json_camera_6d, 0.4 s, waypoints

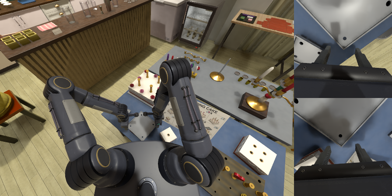R 77 189 840, 2 56 83, -7 -83 56, 66. L -157 204 830, -2 56 83, 7 82 -56, 66. Base. Head -1 56. Camera 829, 0 -56 -83
{"right": {"position": [0.077, 0.189, 0.840], "rotation": [-0.998, 0.064, -0.022, -0.065, -0.829, 0.555], "gripper": 0.066}, "left": {"position": [-0.157, 0.204, 0.830], "rotation": [0.997, -0.049, 0.052, 0.070, 0.824, -0.562], "gripper": 0.066}, "base": [0.000, 0.000, 0.000], "head": [-0.026, 0.977]}

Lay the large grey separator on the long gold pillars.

{"right": {"position": [0.076, 0.217, 0.863], "rotation": [-0.998, 0.055, -0.014, -0.054, -0.828, 0.558], "gripper": 0.066}, "left": {"position": [-0.156, 0.226, 0.857], "rotation": [0.998, -0.033, 0.050, 0.056, 0.825, -0.562], "gripper": 0.066}, "base": [0.000, 0.000, 0.000], "head": [-0.026, 0.977]}
